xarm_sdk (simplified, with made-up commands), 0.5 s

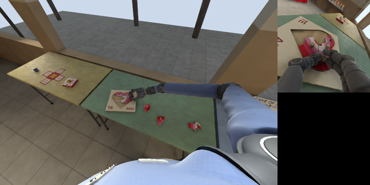R 797 -44 45, 32 78 -53, 91 -10 40, 3, tips 0 -16 176, 15 5 177, -15 14 178. Base. Head -10 50. Camera 133 -20 881, 63 -11 -77, -17 -99 0
arm.set_servo_cartesian([797.0, -43.7, 45.0, 143.1, -48.4, 112.9])
arm.set_gripper_position(18)
arm.move_thumb(0.0, -16.0, 176.2)
arm.move_index(15.2, 5.4, 176.7)
arm.move_middle(-15.2, 14.2, 178.2)
base.move(0.0, 0.0, 0.0)
head.move(-9.7, 49.9)

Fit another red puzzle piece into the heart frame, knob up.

arm.set_servo_cartesian([796.5, -43.7, 44.2, 143.2, -48.4, 112.8])
arm.set_gripper_position(135)
arm.move_thumb(0.0, -27.2, 176.9)
arm.move_index(15.2, 20.2, 177.6)
arm.move_middle(-15.2, 23.4, 178.5)
